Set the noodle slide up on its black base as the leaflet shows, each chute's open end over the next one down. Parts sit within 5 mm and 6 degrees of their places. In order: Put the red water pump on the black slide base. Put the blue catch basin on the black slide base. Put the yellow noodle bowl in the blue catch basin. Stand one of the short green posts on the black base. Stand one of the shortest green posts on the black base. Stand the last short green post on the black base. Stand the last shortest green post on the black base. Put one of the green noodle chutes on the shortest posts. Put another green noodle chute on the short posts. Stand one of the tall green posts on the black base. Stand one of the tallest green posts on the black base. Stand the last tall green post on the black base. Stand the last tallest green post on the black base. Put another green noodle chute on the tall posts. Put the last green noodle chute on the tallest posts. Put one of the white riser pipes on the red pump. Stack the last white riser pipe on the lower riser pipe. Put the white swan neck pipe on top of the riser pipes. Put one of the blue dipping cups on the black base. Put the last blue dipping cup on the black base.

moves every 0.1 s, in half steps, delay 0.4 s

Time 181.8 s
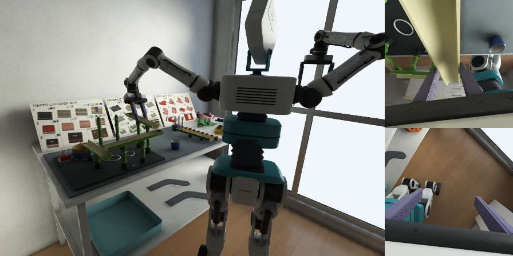C516 R674517533500600500596500473128e690468462 L433571522537576446571515569054e453484510

L499476502500500500512
L499454502
L505448504502500501500
L516456513504500501500
L539474532507498505500
L560494551512496509500
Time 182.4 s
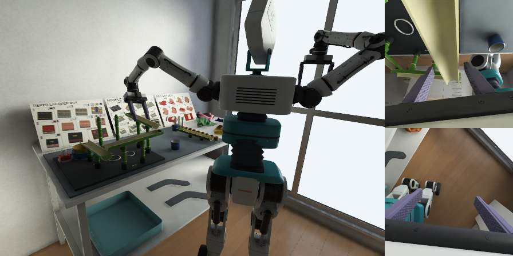C516 R673516533500600500596500473128e690468462 L433566523537576446571515569074e455482509

L574508563515496510500
L579520567517496511500
L578532569517496511500
L578538569517494511500
L578540569517494511500
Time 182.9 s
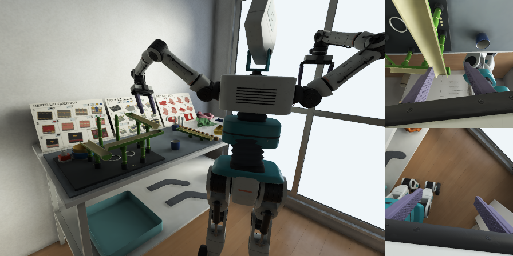C516 R674516533500600500596500473128e690468462 L443560531533581452569514571074e459476506

L577540568517496511500
L577542568517496511500
L578542569519496512500e495506530
L576542570519496512500
L576542570517496511500
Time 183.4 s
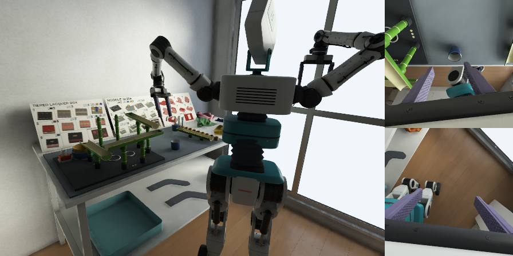C516 R674516533500600500596500473128e690468462 L467570552523592468565510576074e462472508

L575542568517494511500
L575544568517494511500
L574546569517496511500
L572550569517496511500
L570552563517496511500e546506597
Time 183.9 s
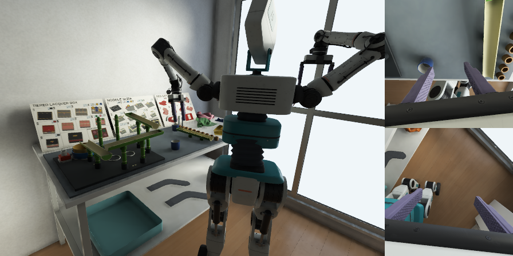C516 R674516533500600500596500473128e690468462 L488582570512598483561506579074e462473522

L564554557513498510500e538524590
L544550541510498506500e519536567
L522542526507498503500e511526543
L508524512
hold
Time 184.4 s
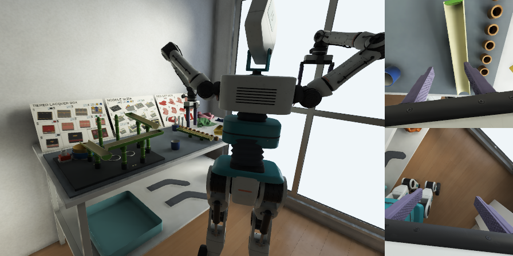C516 R674517533500600500596500473128e690468462 L508596587501600497558502581074e472476549

L499500502
hold
hold
hold
L501524498
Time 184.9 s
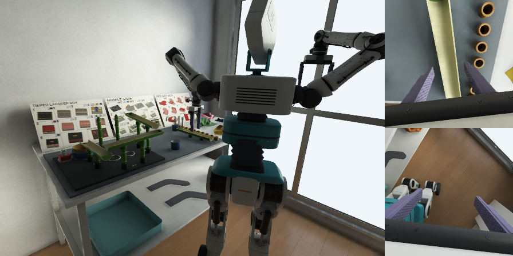C516 R674516533500600500596500473128e690468462 L511602590500600500557500582074e474479555

L501546496
L501550496e502530529
L501542498e488538519
L498526499
hold
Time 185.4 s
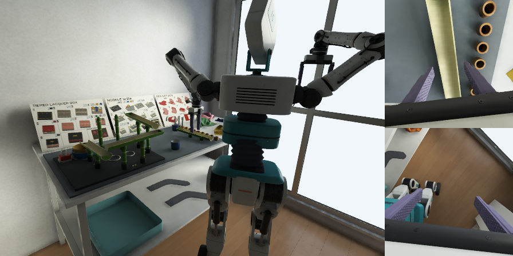C516 R674516533500600500596500473128e690468462 L511607590500600500557500582074e476481558

hold
hold
L500500500500500500467
hold
hold
hold
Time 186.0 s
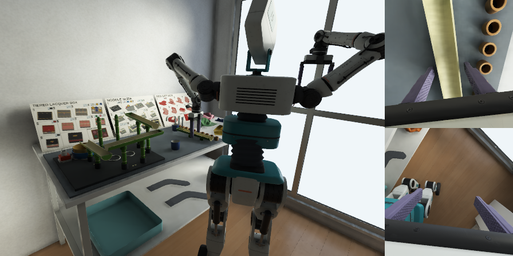C516 R674516533500600500596500473128e690469462 L511613590500600500557500582074e474487561

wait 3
L500500500500500500492
hold
hold
L496482499
L487462499500498500500
L465446497500492500500
L441440492500484500500
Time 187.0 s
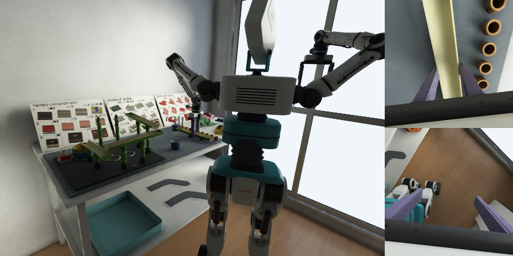C516 R674516533500600500596500473128e690469462 L511613590500600500557500582047e474486561

L423442487500480500500
L413448486499478502500
L410450482499476502500
L409448480499476502500
L407448479499476502500
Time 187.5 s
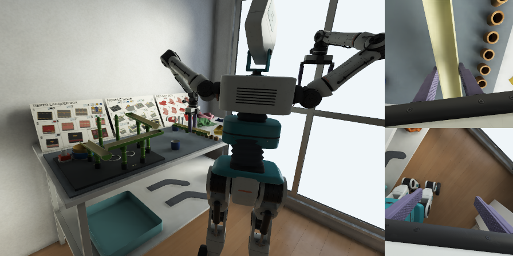C516 R674516533500600500596500473128e690469462 L501600589501600501550499587047e464482543

L408448477499476504500
L409448474499476504500
L412448472499474502500
L413448471500474500500
L414446467499476502500
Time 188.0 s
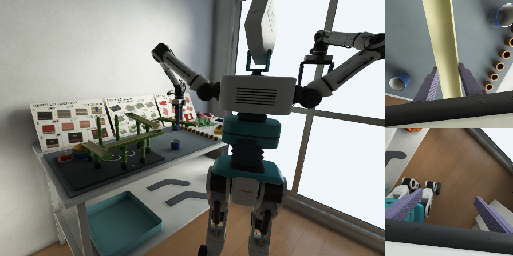C516 R674516533500600500596500473128e690469462 L477586584501600501529499596047e461476521

L417446466499476502500e498502450
L418448464499476502500e493512452
L417450459497476501500e491518456
L420448458497476501500e495514464
L420448456499474502500e495514468
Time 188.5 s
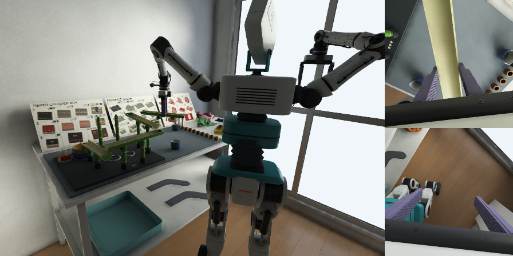C516 R673516533500600500596500473128e690468462 L453571575500600501506499600047e462473506

L420452452499474502500e494516470
L418466447499474502500e495512479
L417480444499474502500
L418490440500472500500
L419494438500472500500
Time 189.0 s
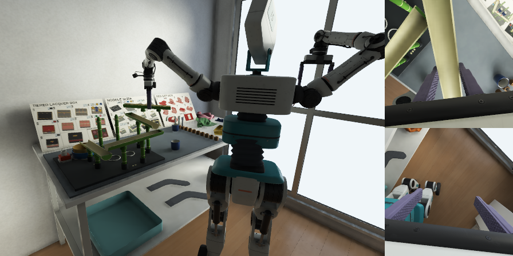C516 R674516533500600500596500473128e690468462 L430557564500600501481500598047e460478495

L418496434499472502500
L421498433499474504500
L424496430497474501500
L428498427497472501500
L429502428499474502500
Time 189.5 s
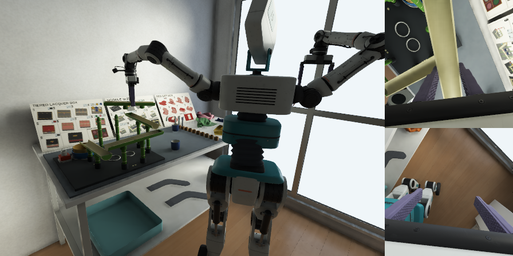C516 R674516533500600500596500473128e690468462 L409553549501600501459500591047e459480492

L436508432499476502500
L457518451499484502500
L476524474499492502500
L491516490497496501500
hold
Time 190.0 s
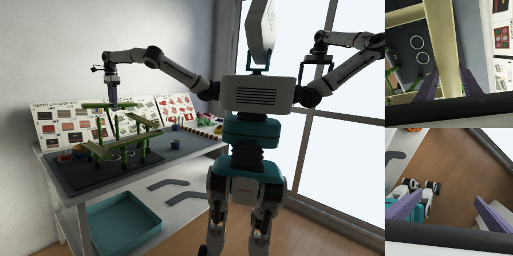C516 R674516533500600500596500473128e690468462 L388552529500600501436500577047e455486494

hold
L500498500
hold
L502502501500502500500
L503506503
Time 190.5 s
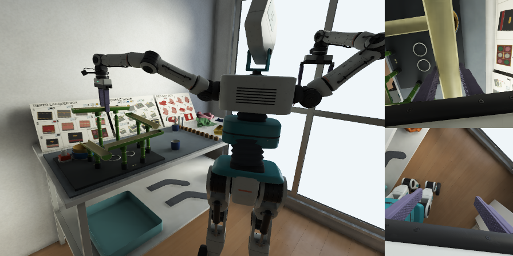C516 R674516533500600500596500473128e690468462 L382557522500600500430500571047e452490495

L501508503
L500510500
L500510500
L500510500
L500510500
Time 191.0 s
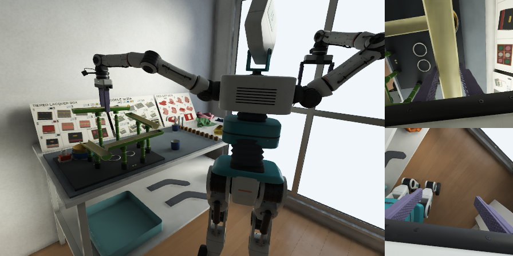C516 R674516533500600500596500473128e690468462 L382557522500600500431500572047e452490495

L500510500
L500508500
L500504500
hold
hold
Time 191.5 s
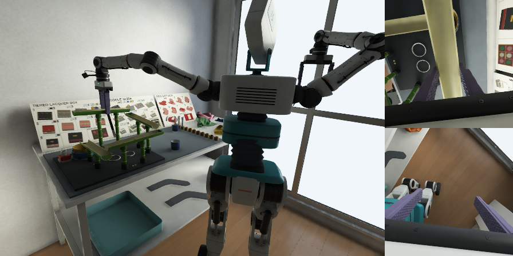C516 R674516533500600500596500473128e690468462 L382560522500600500431500572047e452491494

L500502500500500500515
hold
hold
hold
hold
hold
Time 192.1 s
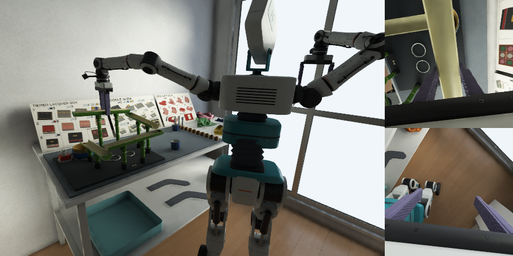C516 R674516533500600500596500473128e690468462 L382561522500600500430500572048e452491494

L500476500
L502456501
L505450504499502502500
L510454513499506502500e508484501
L526468532496512505500
L544484552493520508500
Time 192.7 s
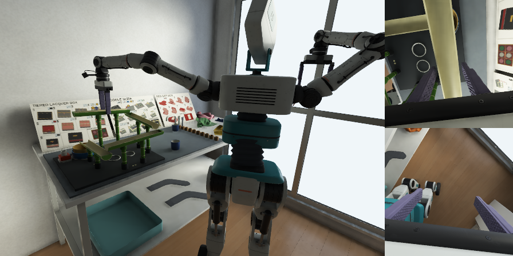C516 R673516533500600500596500473128e690468462 L382558522500600500430500572062e452491495

L558496567491526512500
L563504576491528512500
L565508577493528512500
L563510576493528512500
L562512578493528512500e505492508
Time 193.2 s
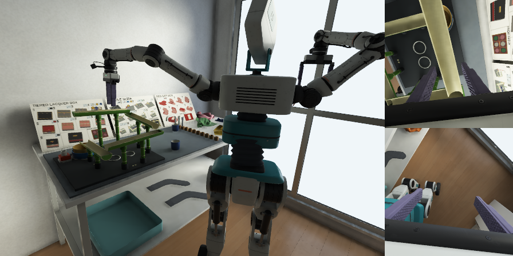C516 R674516533500600500596500473128e690468462 L391549533492600495442500582062e458480493

L564516578495528513500e487516501
L562520578497528514500e483520506
L560522577497528514500e491506524
L561524580497528514500e496496537
L561524580499528514500e495496545
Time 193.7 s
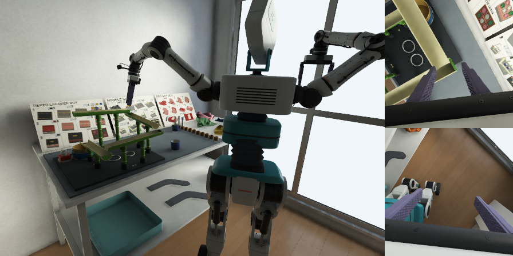C516 R674516533500600500596500473128e690468462 L409552555477597492466500594062e461476496

L561524580499528514500
L561524580499528514500
L563524580501528513500
L563524580503528514500
L561524580503528514500
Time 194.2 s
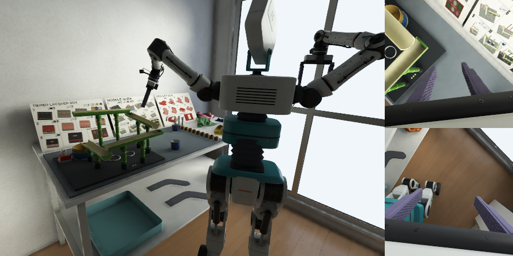C516 R674516533500600500596500473128e690468462 L425558575463593496490500600062e460476504

L561524580503528514500
L563524582503528514500
L564522583505530515500
L563522582507530516500
L563524582508528514500e533506575
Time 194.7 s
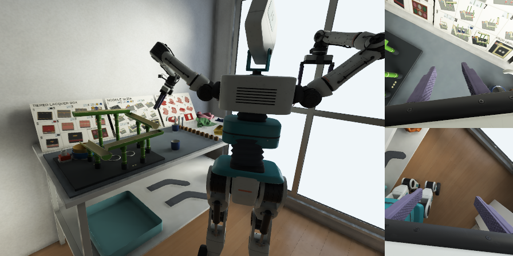C516 R674516533500600500596500473128e690468462 L442565597450586509517500599062e459477522

L563526582508528514500e544502575
L564524583508528514500e551502573
L564524583508528512500e554506570
L564526583510530513500e551512567
L564530583511530511500e538532562
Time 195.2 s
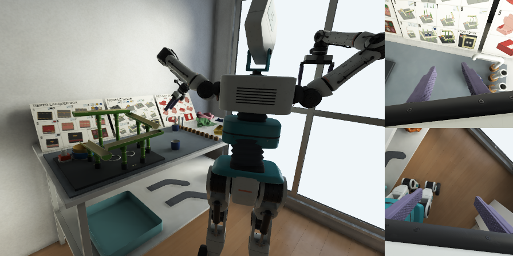C516 R674516533500600500596500473128e690468462 L462572622442576529546500589062e467481548

L561532580509526510500e534540556
L545536560508520507500e522544543
L530540539507514505500e512540530
L512546520504508501500e510534523
L503550508502504501500e509530521
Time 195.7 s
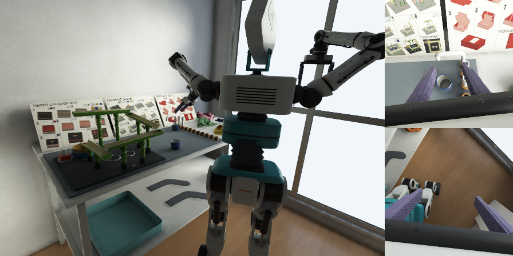C516 R674516533500600500596500473128e690468462 L479580642444568548565500576062e478485563

L500546500
L500538500
L500522500
L500506500
hold
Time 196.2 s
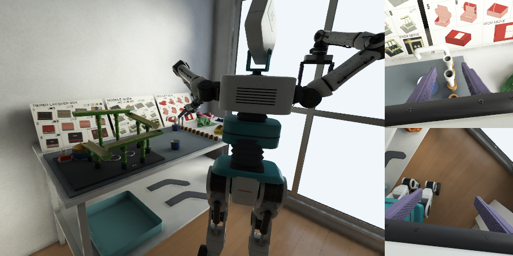C516 R674516533500600500596500473128e690468462 L484593649446564555572500570062e483496573

hold
L498500499500500500460
L500500500500500500460
L500500500500500500460
hold
L500500500500500500460
L500500500500500500476
